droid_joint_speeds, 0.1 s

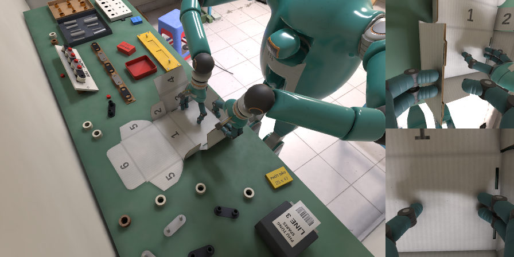R joints 92 41 -87 91 -103 70 -21, 521 -70 20, 22 1 -98, 8 -100 1, 78, tips 0 -48 146, 12 47 147, -12 48 144. L joints 83 56 -62 92 -76 71 -36, 512 95 136, 3 -46 -89, 6 -88 46, 29, tips 0 24 130, 12 -22 131, -12 -23 131. Torso joints 476. Base. Camera 842 424 751, -32 -48 -82, -83 56 -1

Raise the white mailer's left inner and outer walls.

[0.00, -0.01, 0.00, 0.00, 0.00, 0.01, 0.01, 0.37, 0.000, 0.000, 0.000, 0.000, 0.000, 0.000, 0.000, 0.000, 0.000, 0.19, -0.13, -0.18, -0.04, -0.22, 0.22, 0.20, 0.77, 0.000, 0.000, 0.000, 0.000, 0.000, 0.000, 0.000, 0.000, 0.000, 0.000, 0.000, 0.000, 0.00]
